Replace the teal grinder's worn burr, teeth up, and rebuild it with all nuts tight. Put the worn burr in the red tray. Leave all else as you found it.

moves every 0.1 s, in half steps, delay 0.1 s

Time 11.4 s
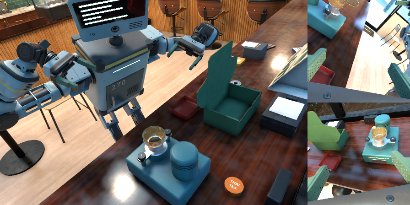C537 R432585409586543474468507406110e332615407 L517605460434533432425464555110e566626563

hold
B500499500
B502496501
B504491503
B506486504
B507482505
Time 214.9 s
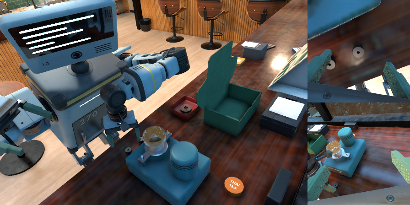C537 R418585342589543485481507402110e320616327 L456650387500600498402500482092e513594439

L500510500
L500502500500500500500
hold
hold
L500516500500500500460
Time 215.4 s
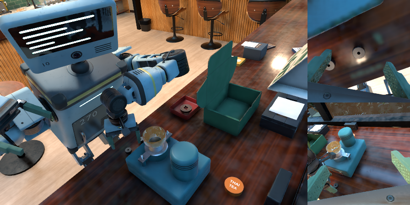C537 R418585343589543485481507402110e320616327 L456651387500600500402500481092e513594439

L500532500500500500460
L500538500500500500460
L500536500500500500470
L500530500
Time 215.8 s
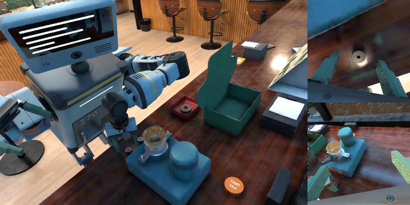C537 R418585342589543486481507402110e320616327 L456658387500600500402500482051e514598438

L499522502
L500512500
hold
hold
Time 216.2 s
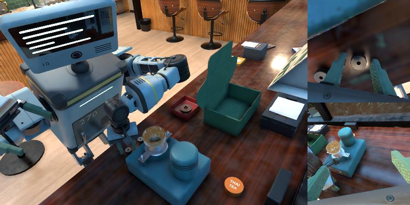C537 R418585342589543486481507402110e320616327 L456662387500600500402500482042e514600438

hold
L500500500500500500478
hold
hold
hold
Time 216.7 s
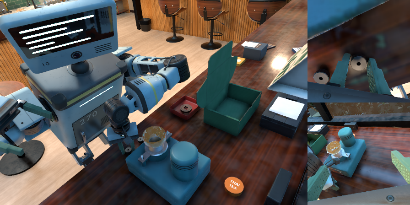C537 R418585342589543485481507402110e320616327 L456662387500600500402500482026e514600438

hold
L500500500500500500493
L498488499498500499504
L497470497496502499500e497478503
L496450486488502498500e498468508
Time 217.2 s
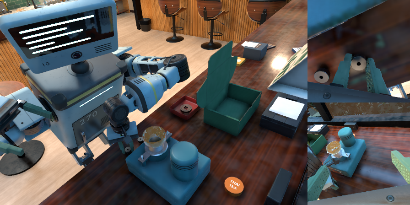C537 R418585342589543486481507402110e320616326 L455659387500600499402500482026e513598438

L497436470477502499500e500462515
L503426457471504500500
L509422444470506497500
L516426434476506497500
